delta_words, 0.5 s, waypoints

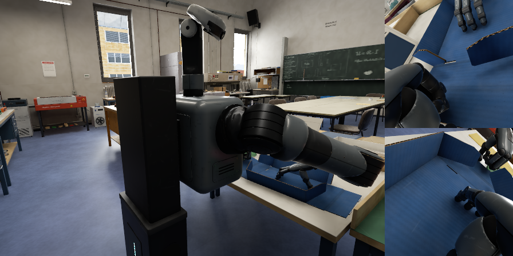R 475 493 901, -1 100 1, -65 -2 76, 96, tips 17 -37 106, 32 130 106, 6 131 108, -20 130 104. L 289 466 1139, -1 100 1, -98 -1 18, 2, tips 15 -21 109, 24 -36 73, 6 -44 75, -13 -40 67. Base. Camera 1292, -1 22 98, 100 2 0

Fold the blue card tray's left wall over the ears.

R down 10 near 1 tipnear 1t500507506i500500500m500492503r500500500 L right 13 up 34 near 13 tipaway 0 close 2t502499499i500500500m500500500r500501500 B500500500
